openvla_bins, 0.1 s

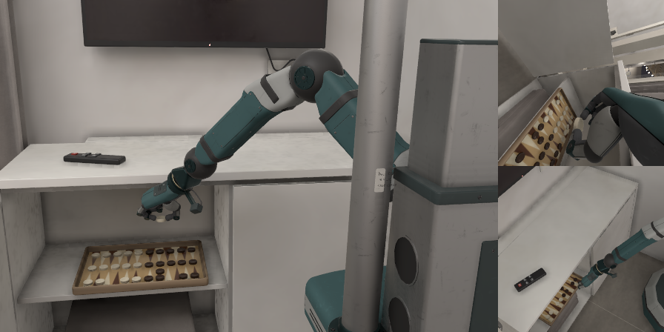R -228 138 1271, -2 65 76, -100 -1 -2, 12, tips 17 26 107, 18 63 108, 6 44 67. Camera 1091, 1 -96 -26

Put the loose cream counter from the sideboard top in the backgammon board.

131 146 133 129 128 129 27 128 128 128 128 128 128 128 128 128
